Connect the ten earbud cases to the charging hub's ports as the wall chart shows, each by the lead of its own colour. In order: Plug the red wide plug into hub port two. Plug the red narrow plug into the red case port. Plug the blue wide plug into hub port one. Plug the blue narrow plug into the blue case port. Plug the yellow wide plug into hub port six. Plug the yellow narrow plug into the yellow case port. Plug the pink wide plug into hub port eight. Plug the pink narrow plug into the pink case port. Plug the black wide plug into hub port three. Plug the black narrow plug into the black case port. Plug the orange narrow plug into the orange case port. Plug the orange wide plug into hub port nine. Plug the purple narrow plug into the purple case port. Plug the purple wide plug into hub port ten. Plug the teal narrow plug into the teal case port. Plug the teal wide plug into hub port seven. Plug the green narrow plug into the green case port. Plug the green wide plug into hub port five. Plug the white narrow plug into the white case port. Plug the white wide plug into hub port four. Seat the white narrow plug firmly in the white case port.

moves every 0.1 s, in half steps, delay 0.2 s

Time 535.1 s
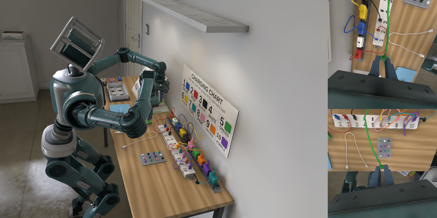C529 R494668515503600500560498420011e476633444 L504685587505599484405500469016e445629646

R576538416498444501500 L525562372464500486500
R577538418501444502500 L529562374461500485500e531562461
R577538418499446503500 L537566386457500486500
R579536417498446501500 L545572402454498485500
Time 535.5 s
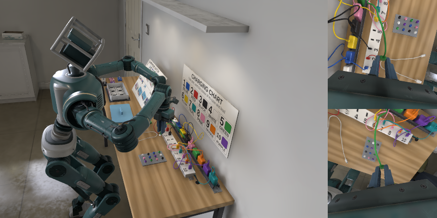C529 R510676497501600500586499449011e469641436 L508698560512591460405500470016e452641638

R580536419498452501500 L545572442459498485500
R578536420500458500500e500502500 L540566477470500488500
R566532431500468500500 L526544501482500492500
R550524447499478498500 L511522503
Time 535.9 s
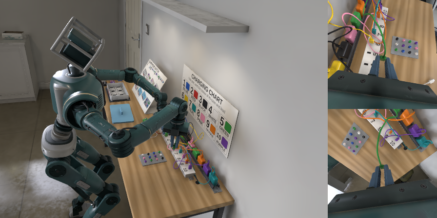C529 R526684479499600500598501481011e468643434 L517712546520575437405500470016e453660633

R528514472
R511504491
hold
hold
